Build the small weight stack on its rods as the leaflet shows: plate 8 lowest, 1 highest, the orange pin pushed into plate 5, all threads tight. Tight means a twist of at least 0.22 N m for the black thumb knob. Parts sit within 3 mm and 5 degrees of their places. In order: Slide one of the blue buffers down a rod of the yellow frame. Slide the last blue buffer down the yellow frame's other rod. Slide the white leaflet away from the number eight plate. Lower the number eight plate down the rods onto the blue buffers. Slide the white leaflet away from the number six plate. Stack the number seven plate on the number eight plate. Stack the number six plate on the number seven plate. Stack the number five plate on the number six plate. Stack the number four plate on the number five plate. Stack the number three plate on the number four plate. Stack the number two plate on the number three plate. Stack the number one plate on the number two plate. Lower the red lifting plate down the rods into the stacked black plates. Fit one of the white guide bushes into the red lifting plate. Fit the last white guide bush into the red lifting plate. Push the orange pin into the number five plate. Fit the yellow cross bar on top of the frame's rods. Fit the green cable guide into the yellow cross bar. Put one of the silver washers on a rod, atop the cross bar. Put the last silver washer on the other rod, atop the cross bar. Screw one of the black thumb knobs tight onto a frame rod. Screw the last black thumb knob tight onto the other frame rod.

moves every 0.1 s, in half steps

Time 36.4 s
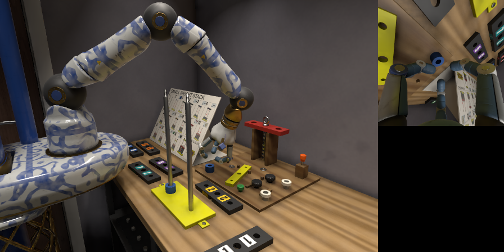C516 R518590453465589529432455558037t500480632i526515638m474515638e481479425

Ri506504504m494503504
Ri505503503m495503503
Ri504502503m496503503
Ri504502503m496503503
Ri504502503m496502503
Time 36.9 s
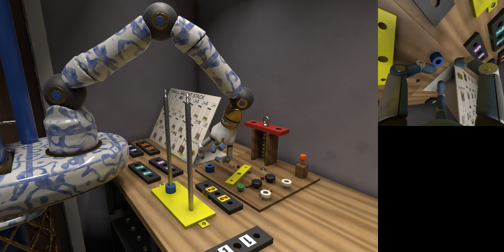C516 R518590453465589529432455558049t500480632i534519643m466520644e481479425

Ri504502503m496502503
Ri504502502m496502502
Ri503502502m497502502
R500502500m498501501
R501512503
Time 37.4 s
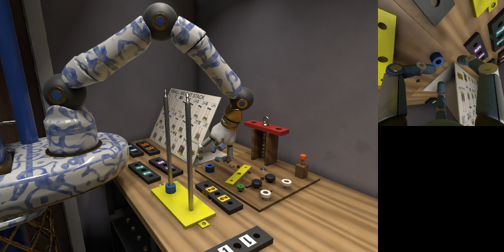C516 R518591453465589529432455558057t500480632i539522647m461523647e481479425

R501524503503498499500
R502540504
R502548504
R501540503
R499524502
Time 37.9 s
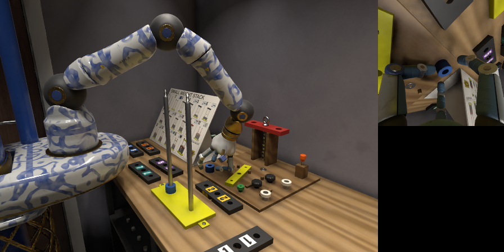C516 R518601453465589530432454557057t500480632i539522647m461522647e485486424

R500510500
R500504500
R500500500
hold
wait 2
Ri491495501m509495501
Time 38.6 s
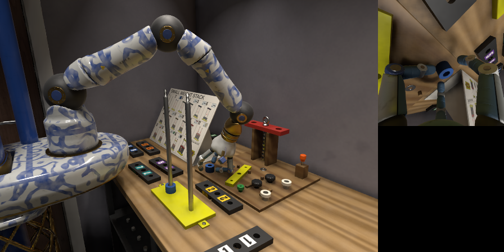C516 R518602454465589530432454557057t500480632i539522647m461522647e485486424

Ri494496503m506497503
Ri494496503m506496503
Ri494496502m506496502
Ri493496502m507496502
Ri492496501m508496501
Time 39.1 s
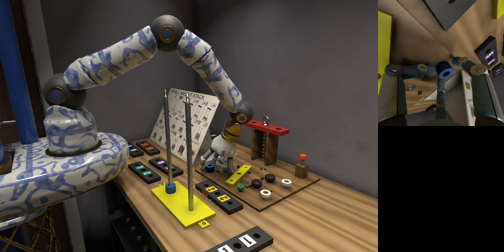C516 R518602454465589530432454557042t500480632i529517650m471517650e485486424

Ri491495500m509495500
Ri489494498m511494498
Ri489494498m511494498
Ri488494497m512494497
hold
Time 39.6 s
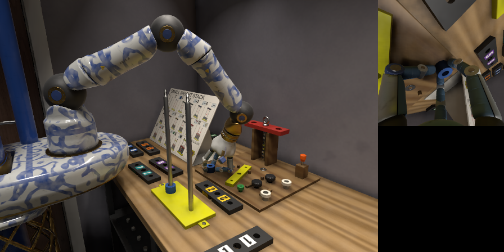C516 R518602454465589530432454557030t500480632i522511651m478511651e485486424

Ri488497497
R500498500m512497497
R500486500
R499466497m512498497
R496434491500504500500
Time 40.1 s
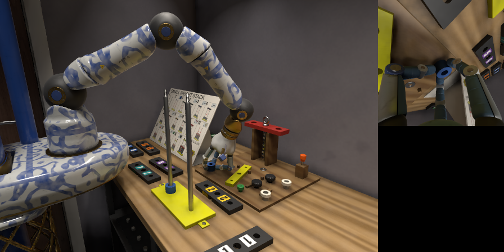C516 R518598453466589530432454557029t500480632i522509651m478510651e484484424

R494404480500510500500e459434494
R489388465500516500500
R486380454501520503500
R483378447501522503500
R483378447501522503500
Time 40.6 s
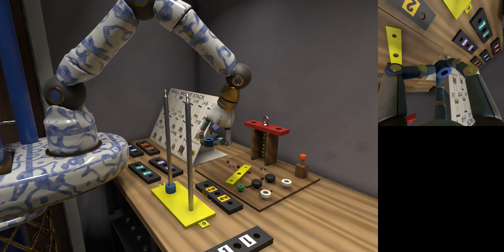C516 R515569444471589534441455567029t500480632i522509651m478510651e469464419

R483374447501522503500
R484376446501522503500
R483382440501524503500
R478386433501524503500
R473396421501524503500
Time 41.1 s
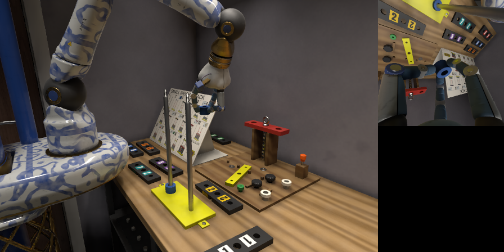C516 R510537429479589540457455578029t500480632i522509651m478510651e449450415

R472406411502524501500
R470422400502524501500
R468434394501524503500
R471454405501520503500
R474470419499516502500
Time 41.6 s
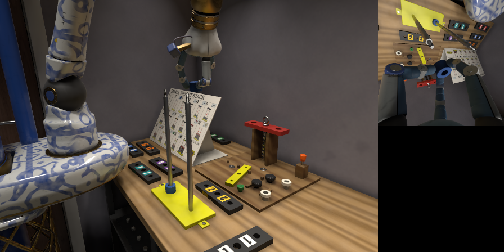C516 R503518403488589544475454585029t500480632i522509651m478510651e439446410

R482484445499510502500
R489490465499506502500
R496496484
hold
hold
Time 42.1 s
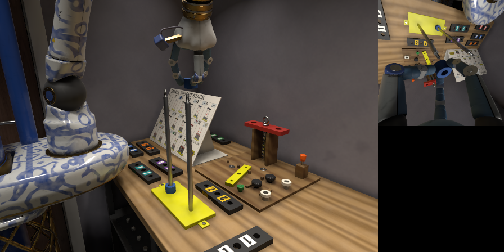C516 R500515395490589544480454587029t500480632i522509651m478510651e438446408

hold
R494510499
R488520497
R488528497
R494534499
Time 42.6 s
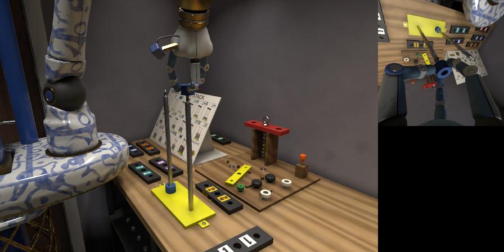C516 R498519395490589545480454587029t500480632i522509651m478510651e437446408

R498532499
R500524500
R498514499
R499508497
R501506498
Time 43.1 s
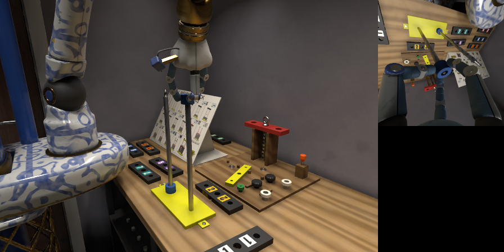C516 R498525394490589545480454587029t500480632i521510651m478510651e438446408

R503504502
R502504504
R500504504
R499504502
R498506499
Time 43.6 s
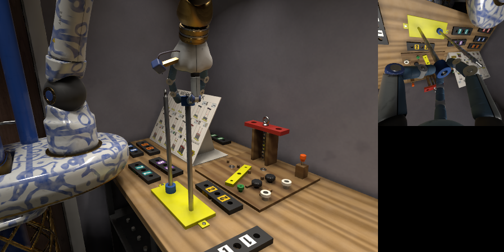C516 R498526395490589544480454587028t500480632i522509651m479509651e438446408

R498506499
R501506498
hold
R500502500
hold
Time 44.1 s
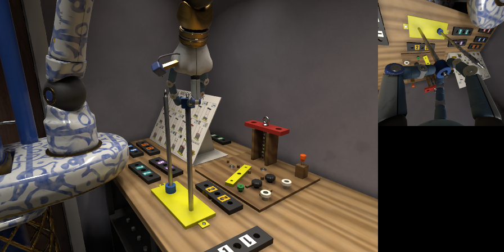C516 R498527395490589544480454587028t500480632i521509651m479509651e439446408

hold
R500512500
R500532500
R500562500
R500584500
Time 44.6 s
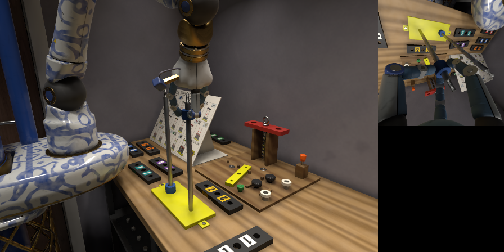C516 R498537395490589545480454587028t500480632i521509651m479510651e441447407

R500602500
R500610500
R500614500
R500614500
R500614500e555544479
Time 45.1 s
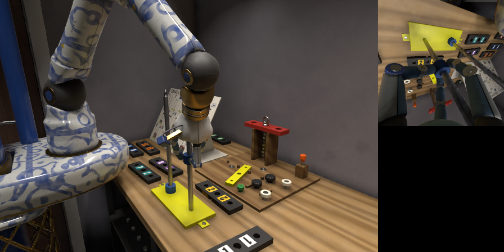C516 R498567395489589545480453586027t500480632i521509651m480510651e453456400

R500612500
R500610500
R501602498
R500584500
R500566500
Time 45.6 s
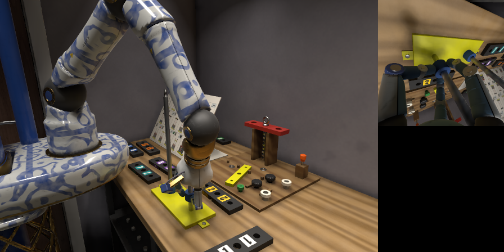C516 R498594395490589545480454586027t500480632i521509651m480510651e467470393

R500548500
R500538500
R500528500
R500520500
R500510500
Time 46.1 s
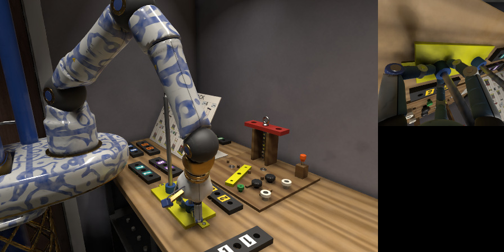C516 R498602395490589545480454586027t500480632i520511651m480511651e470476389

hold
hold
Ri510506501m490506501
hold
Ri510505500m490505500
Ri506504498m494503498
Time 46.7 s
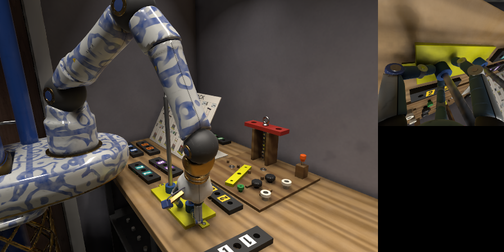C516 R498602395490589545480454587042t500480632i529516651m471516651e470476389

Ri506504498m494504498
Ri506504498m494504498
Ri506504498m494504498
Ri506503497m494503497
hold
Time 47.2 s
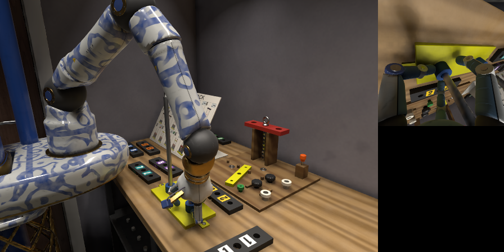C516 R498602395490589545480454587054t500480632i537521648m463521648e470476389

hold
R500486493t500486505i496498493m504498493
R502470485t500485504i490494487m510494487
R502456478i490494487m510494487
R502448473i497498494m503498494
